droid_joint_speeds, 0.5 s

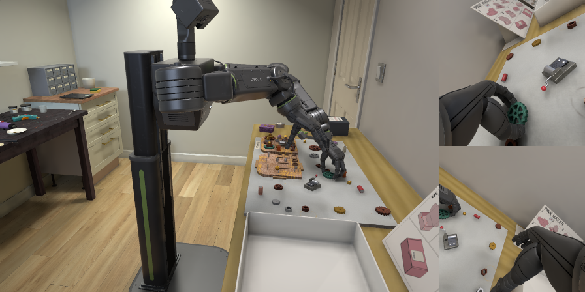R joints 129 73 -124 131 65 -73 73, 460 -284 1017, 0 1 -100, 98 -20 0, 81, tips 13 -10 103, 18 89 104, 3 90 105, -11 90 102, -24 88 86. L joints 91 10 -117 76 76 -31 35, 583 -66 846, 0 0 -100, -71 70 0, 38, tips 11 -13 104, 21 -62 106, 6 -64 104, -8 -34 51, -17 -34 47. Torso joints 692. Base. Camera 348 -1101 1314, -15 93 -35, 99 16 0

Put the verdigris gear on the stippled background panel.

[0.00, 0.00, 0.00, 0.00, -0.01, 0.00, 0.00, 0.00, 0.000, 0.000, 0.000, 0.000, 0.000, 0.000, 0.000, 0.000, 0.000, 0.000, 0.000, 0.000, 0.000, 0.000, 0.000, 0.27, 0.20, 0.02, 0.77, -0.49, -0.27, 0.80, 0.71, 0.002, -0.002, 0.001, 0.000, 0.000, 0.000, 0.000, 0.000, 0.000, -0.002, -0.002, -0.006, -0.001, 0.000, -0.006, 0.002, 0.000, 0.000, 0.000]
